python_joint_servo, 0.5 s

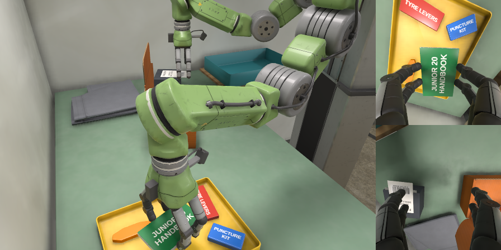R joints 3 -38 74 78 117 151 23, 400 -215 150, 0 -1 -100, -2 100 -1, 126, tips 18 -74 146, 18 74 147, -18 74 146, -18 -74 147. L joints 37 3 39 66 128 137 43, 442 470 94, 0 0 -100, -66 75 0, 67, tips 19 42 146, 18 -41 147, -18 -41 147, -18 42 146. Torso joints 771. Base. Camera 427 812 540, -4 -84 -54, -100 5 0
right.servo_j([0.053, -0.662, 1.294, 1.359, 2.042, 2.634, 0.401])
right.gripper.move(0.126)
right.move_thumb(0.018, -0.074, 0.146)
right.move_index(0.018, 0.074, 0.147)
right.move_middle(-0.018, 0.074, 0.146)
right.move_ring(-0.018, -0.074, 0.147)
left.servo_j([0.647, 0.054, 0.677, 1.149, 2.238, 2.393, 0.746])
left.gripper.move(0.067)
left.move_thumb(0.019, 0.042, 0.146)
left.move_index(0.018, -0.041, 0.147)
left.move_middle(-0.018, -0.041, 0.147)
left.move_ring(-0.018, 0.042, 0.146)
torso.move(0.771)
base.move(0.000, 0.000, 0.000)

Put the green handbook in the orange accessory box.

right.servo_j([0.053, -0.661, 1.293, 1.359, 2.043, 2.634, 0.401])
right.move_index(0.018, 0.073, 0.147)
right.move_ring(-0.018, -0.073, 0.147)
left.servo_j([0.427, -0.261, 0.915, 1.322, 2.072, 2.606, 0.559])
left.gripper.move(0.053)
left.move_thumb(0.019, 0.033, 0.145)
left.move_index(0.018, -0.026, 0.145)
left.move_middle(-0.018, -0.027, 0.145)
left.move_ring(-0.018, 0.028, 0.145)
